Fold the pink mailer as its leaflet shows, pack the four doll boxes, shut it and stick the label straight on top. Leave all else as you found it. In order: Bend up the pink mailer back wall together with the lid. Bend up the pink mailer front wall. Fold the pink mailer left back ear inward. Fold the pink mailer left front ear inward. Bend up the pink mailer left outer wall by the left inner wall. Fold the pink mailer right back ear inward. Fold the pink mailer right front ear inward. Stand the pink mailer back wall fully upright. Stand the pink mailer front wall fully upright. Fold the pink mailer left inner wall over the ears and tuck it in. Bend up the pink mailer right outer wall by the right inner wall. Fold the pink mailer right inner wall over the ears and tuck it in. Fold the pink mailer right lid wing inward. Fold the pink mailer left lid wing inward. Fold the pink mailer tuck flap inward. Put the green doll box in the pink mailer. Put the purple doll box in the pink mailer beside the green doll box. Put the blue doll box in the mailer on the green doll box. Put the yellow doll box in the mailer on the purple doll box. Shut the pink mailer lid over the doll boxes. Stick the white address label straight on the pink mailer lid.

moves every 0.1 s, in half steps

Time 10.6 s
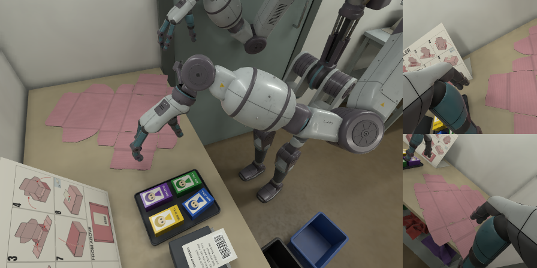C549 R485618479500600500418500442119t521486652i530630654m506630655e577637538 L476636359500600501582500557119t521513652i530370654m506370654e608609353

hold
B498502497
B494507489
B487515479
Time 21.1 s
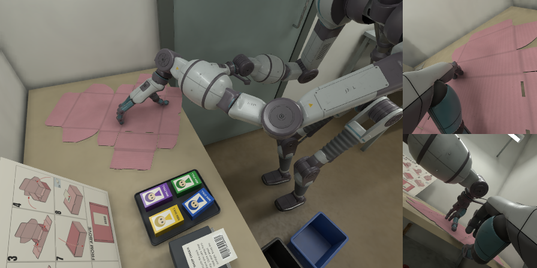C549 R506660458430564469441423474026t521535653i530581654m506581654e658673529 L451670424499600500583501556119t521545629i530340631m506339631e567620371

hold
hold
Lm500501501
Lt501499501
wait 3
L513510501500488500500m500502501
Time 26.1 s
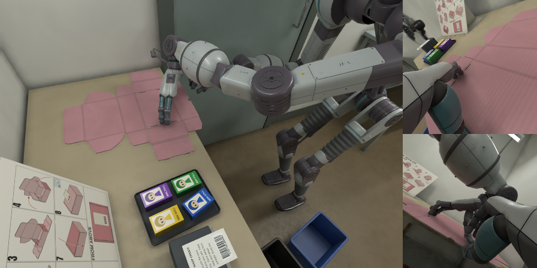C549 R505660458430564469441423474026t521535653i530581654m506581654e658674529 L475670434500600499508501600119t522545630i530340631m505339631e558603383

R472544473500508500500 L494454496t500497502i500502502m500505503e481442486
R461536462 L481440473512494502500t499498502m501499500e482428460
R457520457500502500500 L468446448522490502500t499494504i500505503m501500500e490440437
R457510457 L458452429529486501500t499497502i500503503m501501502e498446425
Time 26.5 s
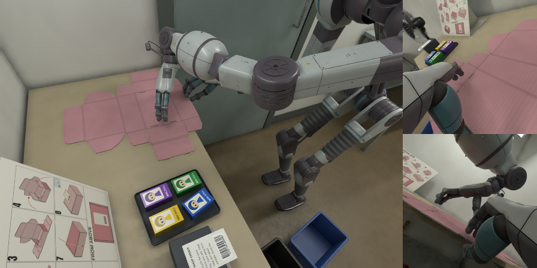C549 R498667451429564472441423476026t521535653i530581654m506581654e653678516 L472660429498600506504494600119t522541633i530343633m505343633e555590375

R463506461 L452456425531486502500t499497502i500502502m501501501e504458425
R478502477 L449454422534486503500t500492505i500507504m500504502e509474427
L450458421534488503500t500499502i500502502m500501502e513488432
L450454419532488504500t500498504i500503503m500503504
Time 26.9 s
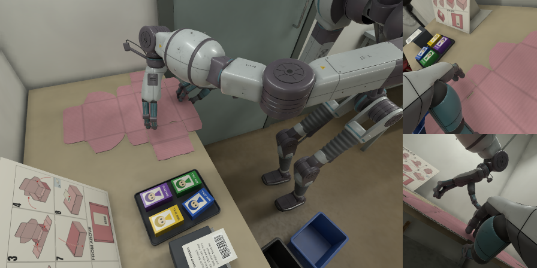C549 R492668445429564472440423476026t522535653i530581654m506581654e648679511 L461650414495595530495470595119t522535637i530349637m506346636e556584359

L452458420532486504500t500499503i500501503m500503504
L453462422532486504500t500497503i500504504m500505504
L450462421532486504500t500497502i500505504m500505504
L451460423530486505500i500505504m500504504
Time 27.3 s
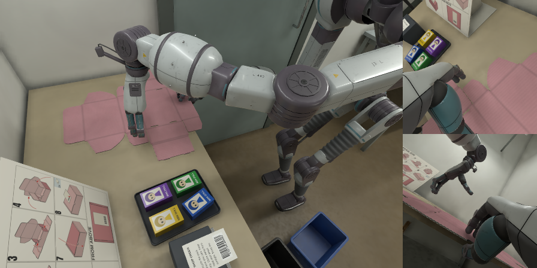C549 R492668445429564472440423476026t522535653i530581654m506581654e648679511 L450641398489585551486448584119t522533640i530352641m506350641e559582350

L455464428530486505500t500498501i500505504m500504504
L465472435533486506500i500504504m500505504e507492474
L474486441535484507500t500497502i500505504m500505504
L483498442541482516500t500494504i500505503m500505504
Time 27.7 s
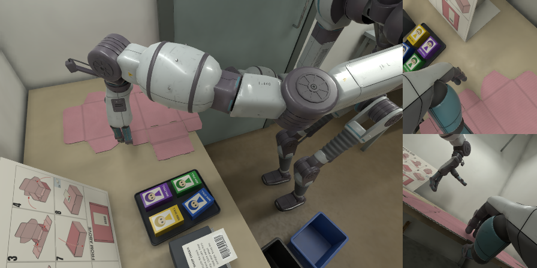C549 R492668445429564472440423476026t522535653i530581654m506581654e648679511 L441634384479570569480428567119t522531642i530357646m506356646e560581345

L489508442549478525500t500492505i500505503m500505504
L497516439553476528500t500493504i500505503m500506504
L502522441553478528500t500493504i500505503m500506503
L505526448553478530500t500494503m500502501e578596438
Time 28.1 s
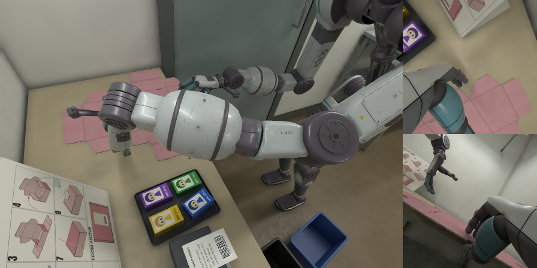C549 R493668445429564472440423476026t522535653i530581654m506581654e648679511 L439635372457535583488406533119t522522648i529364650m506363651e574598329

L505530455555476529500t500495501i500508503m500504501e579600455
L507530458555476529500t500501500i500503501m500502501
R500498500 L505532465550478527500t500499502i500503502m500505503
R498482501 L497542488533490517500
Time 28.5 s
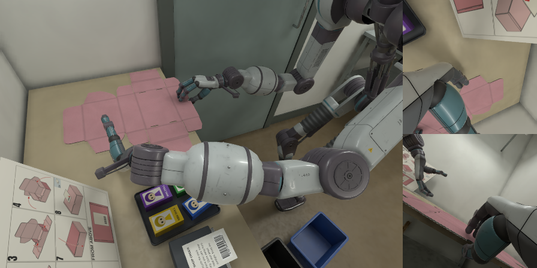C549 R493668445429564472440423476026t522535653i530581654m506581654e648679511 L439639363440492580506400494119t521519649i529368652m506367653e588618323

R498464501 L492550516513502505500t500494502m500501500
R493442499 L490534523t500486504i500509503m500505501
R490426497 L496514512t500498501i501501500m500501500
R491418495e457502500
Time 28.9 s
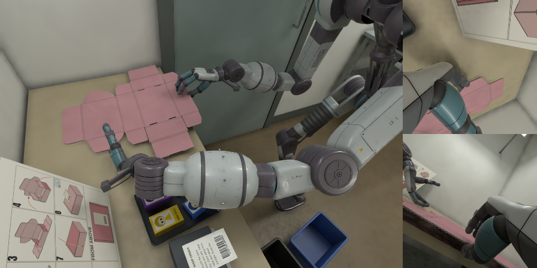C549 R491656445429564472440423476026t521534653i530581654m506581654e644679509 L437645365441486580508401489116t522509653i530375655m506372655e587622328

R491418493e443496525
R490418496e433490542 Lm500497500
R488416498t500501500e426486547
R488418496e430488529
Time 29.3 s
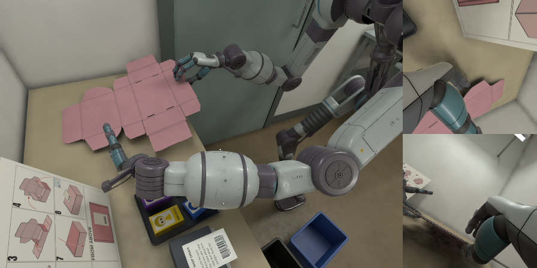C549 R489638444429564472440423476026t521534653i530581654m506581654e630678516 L437645365441486579508401489119t521514652i530376655m506370655e587622328

R489418494e433490506
R490416496e435492494 Lm499498499
R490424497e438490491 L500502504
R495452498e461494494 L490502523501504502500
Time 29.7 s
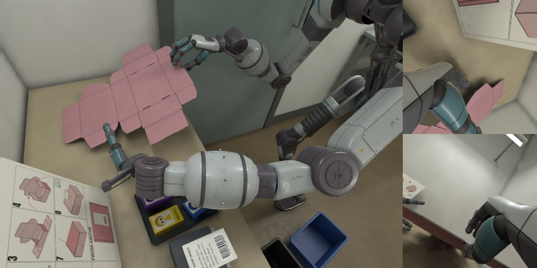C549 R487621443429564472440423476026t522535653i530581654m506581654e616676516 L437645365441486580508401489119t522514652i530376655m506370655e587622328

Re487498499 L481502542500508500500
L477504555500508500500
Rt499501500 L477504555501508502500
L477504555500508500500
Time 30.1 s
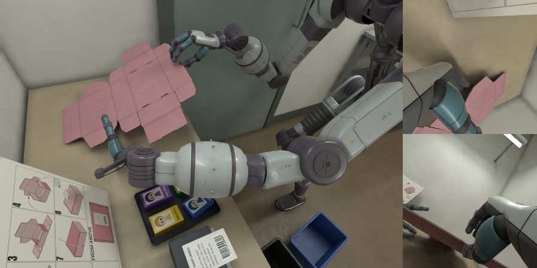C549 R487619443429564472440423476026t521535653i530581654m506581654e614675516 L433645375446487583508401489119t522514652i530376655m505370655e580619335

L476504553500508500500
L476504553503508501500
R498506501 L477504550503506501500
R503536501t500501499 L486504534500504500500
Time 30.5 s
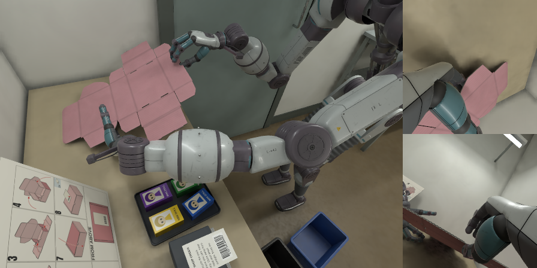C549 R487619443429564472440423476026t521535653i530581654m506581654e614676516 L428645386451486586507401488119t522514652i530376655m505370654e572614345

R508570503t501501499
R510586504 Lm501499499
R510588504
R510586504 L500504500
